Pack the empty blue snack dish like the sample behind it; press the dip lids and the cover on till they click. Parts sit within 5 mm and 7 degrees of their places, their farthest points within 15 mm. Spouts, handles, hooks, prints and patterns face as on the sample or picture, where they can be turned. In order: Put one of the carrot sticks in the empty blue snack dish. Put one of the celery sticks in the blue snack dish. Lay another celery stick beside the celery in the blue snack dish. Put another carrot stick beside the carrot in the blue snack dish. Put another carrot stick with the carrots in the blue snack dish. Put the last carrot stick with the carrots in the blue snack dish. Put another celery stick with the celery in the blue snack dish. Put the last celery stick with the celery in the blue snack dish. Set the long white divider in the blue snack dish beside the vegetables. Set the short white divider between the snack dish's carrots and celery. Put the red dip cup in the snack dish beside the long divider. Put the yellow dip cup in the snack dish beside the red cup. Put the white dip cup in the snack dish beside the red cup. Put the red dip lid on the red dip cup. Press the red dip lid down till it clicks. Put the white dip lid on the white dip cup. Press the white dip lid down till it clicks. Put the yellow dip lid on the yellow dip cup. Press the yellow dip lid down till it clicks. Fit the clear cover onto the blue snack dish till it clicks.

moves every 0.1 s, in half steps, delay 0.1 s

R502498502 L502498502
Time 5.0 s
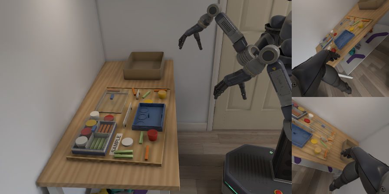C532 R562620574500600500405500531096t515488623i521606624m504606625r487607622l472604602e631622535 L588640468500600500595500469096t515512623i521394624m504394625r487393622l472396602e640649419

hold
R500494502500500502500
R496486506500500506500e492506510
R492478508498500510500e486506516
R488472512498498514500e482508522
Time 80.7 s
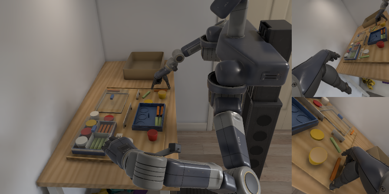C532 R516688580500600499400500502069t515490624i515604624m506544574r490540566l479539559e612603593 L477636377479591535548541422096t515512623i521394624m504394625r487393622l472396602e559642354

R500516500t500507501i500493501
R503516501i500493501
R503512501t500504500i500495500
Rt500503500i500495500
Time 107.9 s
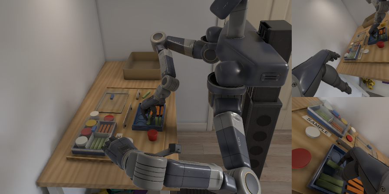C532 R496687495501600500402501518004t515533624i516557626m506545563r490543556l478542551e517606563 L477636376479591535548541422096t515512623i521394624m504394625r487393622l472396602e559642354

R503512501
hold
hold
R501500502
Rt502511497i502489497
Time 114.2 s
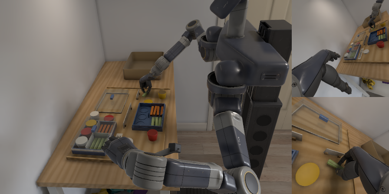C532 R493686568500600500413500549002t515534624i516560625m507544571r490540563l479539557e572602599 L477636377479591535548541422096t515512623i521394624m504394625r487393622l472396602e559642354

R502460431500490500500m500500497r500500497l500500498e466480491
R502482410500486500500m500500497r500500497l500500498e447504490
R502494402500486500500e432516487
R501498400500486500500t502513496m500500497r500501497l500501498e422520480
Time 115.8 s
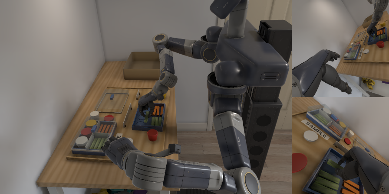C532 R494681495500600500401500515003t515534624i516559625m507545563r490542556l478542551e520610568 L477636376479591535548541422096t515512623i521394624m504394625r487393622l472396602e559641354

hold
hold
R501518502502502499500
R499536503504504500500
R501536502
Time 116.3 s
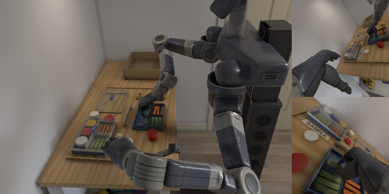C532 R493683495500600501401500516003t515534624i516559625m507545563r490542556l478542551e519612567 L477636376479591535548541422096t515512623i521394624m504394625r487393622l472396602e559642354

R501526502
R503514501
hold
hold
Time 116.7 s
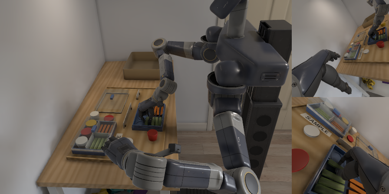C532 R493689495500600502401499517003t515534624i516559625m507545563r490542556l478542551e518616565 L477636376479591535548541422096t515512623i521394624m504394625r487393622l472396602e559642354

hold
hold
R501500502500502500500t501510497i502490497r500501500
Rt500503499i500497499
R501498502501500497500t500499500i500501500r500499500
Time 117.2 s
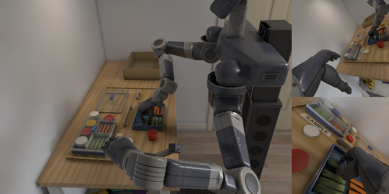C532 R493689495500600502402499517003t515534624i516559625m507545563r490542556l478542551e518616565 L477636376479591535548541422096t515512623i521394624m504394625r487393622l472396602e559642354

R501498502498498492500t500498500i500502500r500499500e502490504
R499498503497500481500t500497500i500503500
R497496504497500472500t500498500
R495494503495500469500
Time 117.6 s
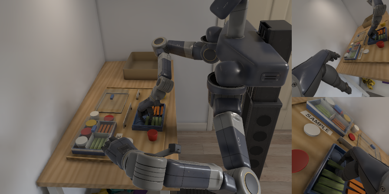C532 R493689495510599501402510517008t515531624i516562625m507545563r490542556l478542550e519614566 L477636376479591535548541422096t515512623i521394624m504394625r487393622l472396602e559642354

R496494500494500467500m500500502r500498502l500499501e503492505
R503496501494500467500t500499500m499499507r500499506l501498505
R509496500496500471500i499501500m499499505r500499505l500498504
R515498499497500481500m499499507r500500504l501498506
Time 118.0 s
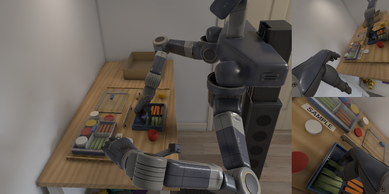C532 R494688495535594497408535516009t515530624i516564625m507544567r491540560l478540553e520613568 L477636376479591535548541422096t515512623i521394624m504394625r487393622l472396602e559642354

R518498500m500500505
R513488502m500500505r500500502l501500504
R505476502m500500502r500500502l500500502e499484498
R503470501m500500502e498476501
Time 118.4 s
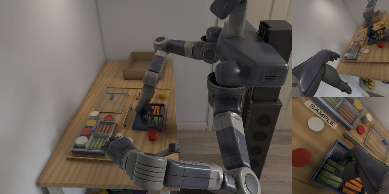C532 R496686495540592496410540516009t515530624i515565625m506543573r491540563l479539558e520614568 L477636376479591535548541422096t515512623i521394624m504394625r487393622l472396602e559642354

R503470501r500500502l500500501
R503480501
Rr499500502
hold
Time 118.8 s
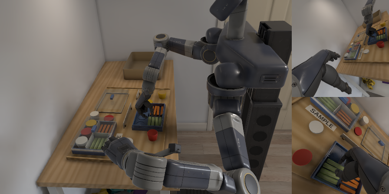C532 R496681495540592496410540516009t515530624i515565625m506543574r491540565l479539559e520610568 L477636376479591535548541422096t515512623i521394624m504394625r487393622l472396602e558642353

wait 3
Rt500495501i500506501m500500504
Rt500483502i500518502m499504521
Rt500469501i505532501m498527543
Rt500465498i508533498m497548546
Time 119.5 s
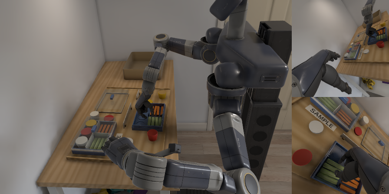C532 R496681495540592496410540516017t515525625i515571627m506543580r490540566l479539560e520610568 L477636376479591535548541422096t515512623i521394624m504394625r487393622l472396602e558642354

Rt500473497i507523497m501558530
Ri505512497m502537509
Rm502521500
Rm501507499
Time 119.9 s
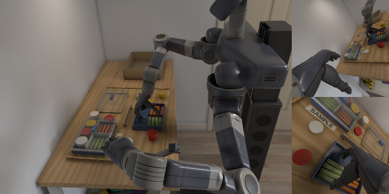C532 R496681495540592496410540516096t515489623i523605625m505599626r490540566l479539560e520610568 L477636376479591535548541422096t515512623i521394624m504394625r487393622l472396602e558642354

hold
R501498502t500504501i500496501m500495500
R499486503t500511501i500488501m500488500
R493476508499500503500t500514501i500488501m500488500
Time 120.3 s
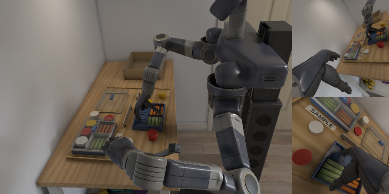C532 R496681495540592496410540516096t515489623i524605624m506605625r490540566l479539560e520610568 L477636376479591535548541422096t515512623i521394624m504394625r487393622l472396602e558642354

R476480527500500509500t500513500i500488500m500488500
R457488543502498517500t500512500i500489500m500488500
R444494552503498523500t500513500i500488500m500488500e524486528
R439496555502500529500t500514500i500488500m500488500e527490529
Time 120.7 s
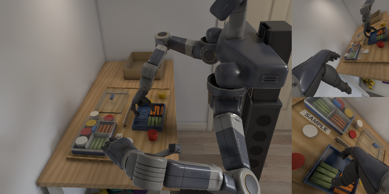C532 R490677500533594497407533516070t515505624i523589625m506589625r490540566l479539560e523608572 L477636376479591535548541422096t515512623i521394624m504394625r487393622l472396602e558642354

R438496558503500530500t500512500i500488500m500488500e530496531
R438500558503498530500t500510500i500488500m500488500e528502531
R442506553502498526500t500509500i500488500m500488500e526510527
R454512545501500522500t500509500i500489500m500489500e518514517
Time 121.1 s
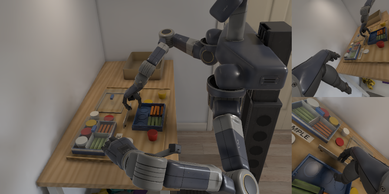C532 R475677512512599499402512515040t515519624i523574626m506574625r490540566l479539560e529606579 L477636376479591535548541422096t515512623i521394624m504394625r487393622l472396602e558643354

R474522527501500515500t500509500i500494500m500495500
R490522510500500509500t500503500i500496500m500496500
R499516503t500504500
Rt501505499i500495499m500495499r500500499l500500499
